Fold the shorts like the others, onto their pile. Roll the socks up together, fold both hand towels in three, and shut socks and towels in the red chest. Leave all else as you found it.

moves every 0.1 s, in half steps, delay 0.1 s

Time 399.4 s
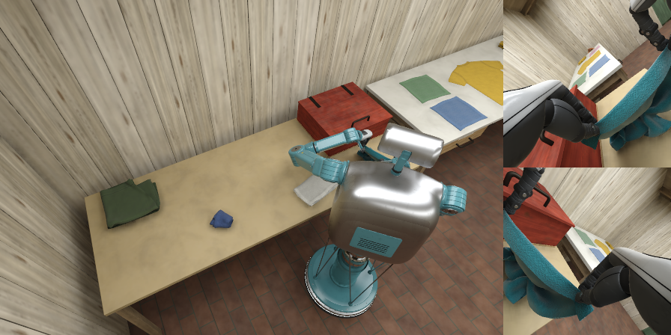C552 R684825515516595527551469580001t513536626i517551626m505551626e697840443 L648824546523595521425531441000t514466625i518451625m504451626e550811514

R517444516517488489500 L498454500513482485500
R515444515517488489500e532484527 L500454500513484485500
R513444515515488491500e540478530 L498454498511486485500
R511446513515490491500e534480525 L498452498511486487500
R511448511517492491500 L500450498513488489500
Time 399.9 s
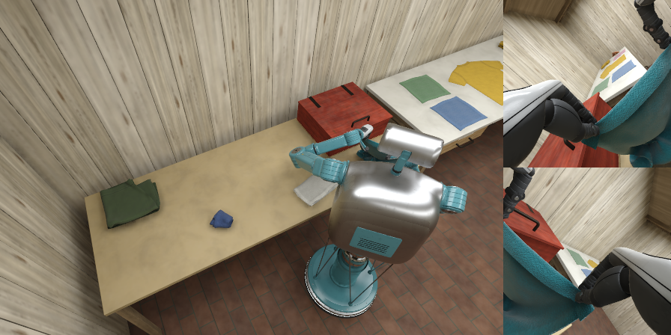C552 R688810520520588543539453579001t513536626i517552626m505551626e705836450 L647811547532588535440548435000t514466625i518451625m504451627e551813513

R511450511517494493500 L500450498513490491500
R511448511514494495500 L500448498513492491500
R509446511514494495500 L500446498513494491500
R507446511514494495500 L500446498513494491500e515488515
R509446511514496495500 L500448498515492491500e517486516
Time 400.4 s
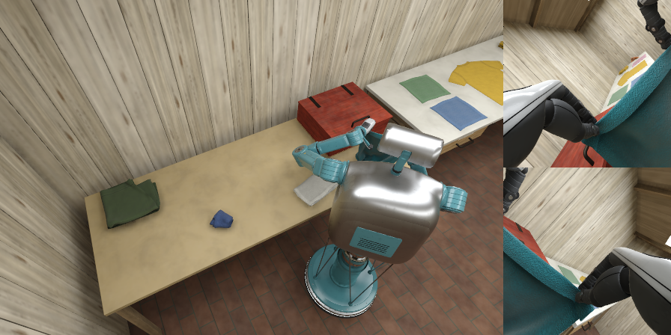C552 R691796523522580556531440574000t513536626i517552626m505552626e709831455 L648797547536580548450560437000t514466625i518451625m504451627e556813515

R509448509514496495500 L500448498515492491500
R509446509516494495500 L500446500513492491500
R509446509516494495500 L502444500513494493500
R509444509514496495500e516476524 L502444500513494493500
R507444509515496493500e518472526 L502444498513492491500
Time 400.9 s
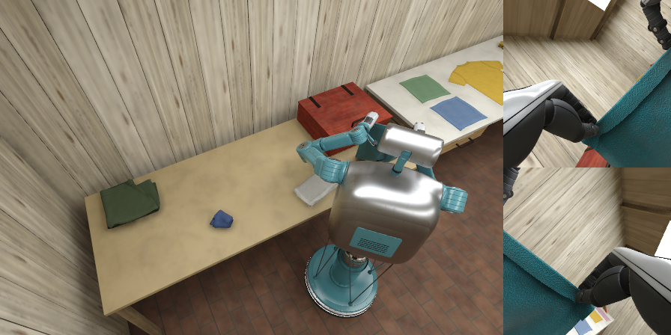C552 R693781526522570568525429566000t513536626i517552626m505552626e712826461 L648782547538570560459571442000t514465625i518451625m504451627e561809519

R507444509515494493500e530466523 L502444498513492491500
R505444509514494495500e548454522 L502444498515494491500
R505442509516494495500e555446519 L502442500515494491500
R505444507514496495500e539456516 L502442500513492491500
R505446507514496495500e519468516 L502446500513492493500
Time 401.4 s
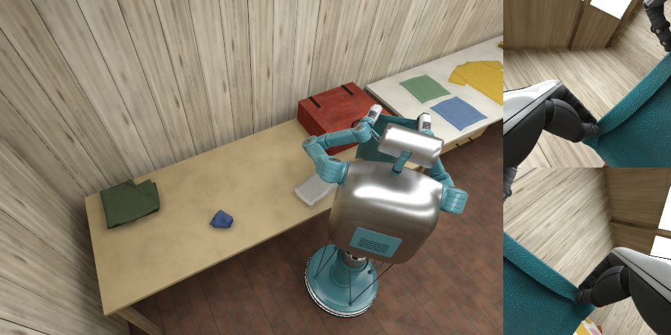C552 R695765529522559578518419556000t513536626i517552626m505552626e721816467 L648766547539559570469581449000t514465625i518451625m504451627e569804523

R503448506512496495500e509476515 L502450500513494493500
R502454504512494497500 L502456500511494493500
R502460504510496497500 L502460500509496493500
R502468502508498497500 L502468498507496495500
R500474502506498499500 L500474500506496497500
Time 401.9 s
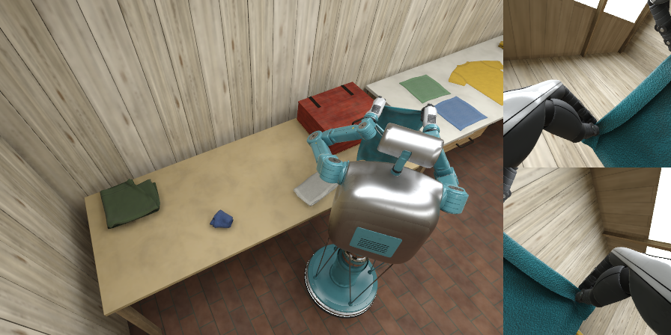C552 R696752530522550584513413548000t513536626i517552626m505552626e724809471 L649753547539550578477587456000t514465625i518451625m504451627e575799526

R500482502506498499500 L502482500504498498500
R500488502 L500486500
hold
hold
hold
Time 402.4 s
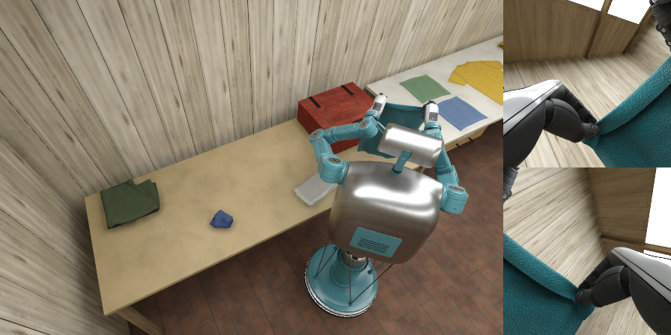C552 R696748531521547586512412546000t513536626i517552626m505552626e725807472 L649749547538547579479588458000t514465625i518451625m504451627e578796527

hold
hold
L500502500
hold
hold
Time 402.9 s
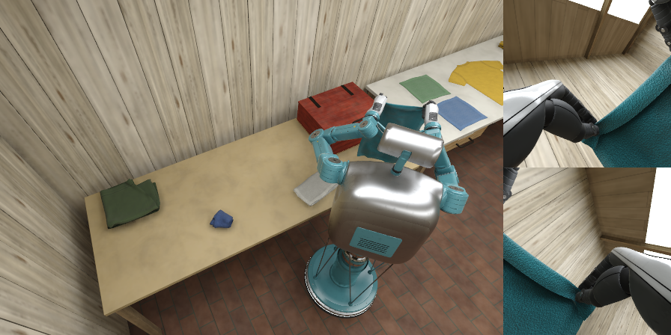C552 R696748531521547586512412546000t513536626i517552626m505552626e724807472 L649750547539547579479588458000t514465625i518451625m504451627e578796527

hold
B500501501
B497505507
B493512517
B488520528
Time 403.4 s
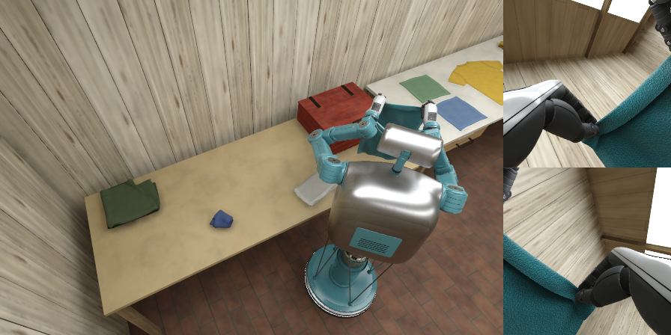C552 R694749532520547586512412546000t513536626i517552626m505552626e723807473 L648750547538547579479588457000t514465625i518451625m504451627e576796527

B483527539
B478533549
B474539557
B471544564
B468547570
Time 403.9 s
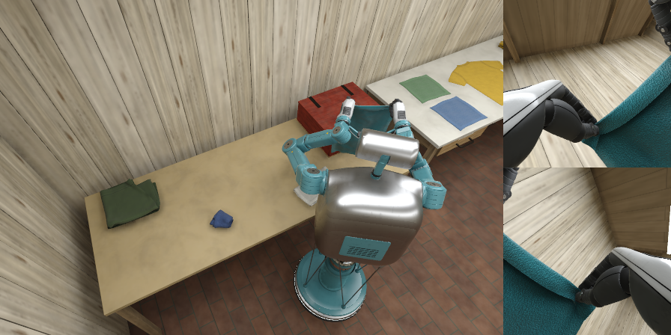C552 R652749536504547588503412547000t514536626i517552626m505552626e696807482 L603750543522547585487588454000t514465625i518451625m504451627e542796512

B466550574
B465551576
B465551576
B466550575
B467548573
